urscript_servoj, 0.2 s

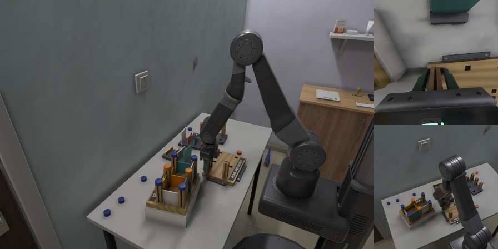R joints -12 43 112 0 26 12, 432 11 43, 0 0 -100, -1 -100 0, 41. Torso joints 462. Base. Camera 121 838 747, 41 -78 -47, -89 -46 1
servoj([-0.2062, 0.7448, 1.9473, 0.0011, 0.4511, 0.2141])
rq_move(161)
set_torso([0.462])
set_base([0.000, 0.000, 0.0000])

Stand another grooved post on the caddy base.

servoj([-0.2068, 0.7411, 1.9487, -0.0002, 0.4534, 0.2161])
set_base([0.000, 0.000, 0.0001])
